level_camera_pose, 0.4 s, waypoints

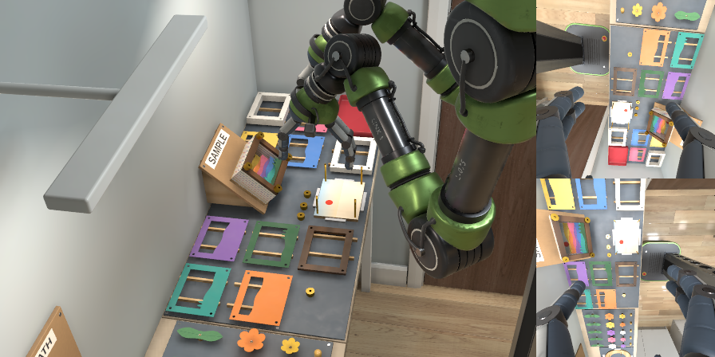R 72 797 1219, 1 100 0, 99 -1 -15, 113, tips 0 -66 145, 12 64 147, -12 64 147. L 29 796 1025, 0 100 0, -97 0 24, 113, tips 0 66 146, 12 -64 147, -12 -64 147. Base. Camera 1128, -5 63 77, 100 8 0
R518699555501600500599499485113t500500500i500500500m500500500 L507699506500600500403500524113t500500500i500500500m500500500 B500500500

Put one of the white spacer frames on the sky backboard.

R518726555500600500599500486113i500500499m500500499 L507726506500600500403500524113
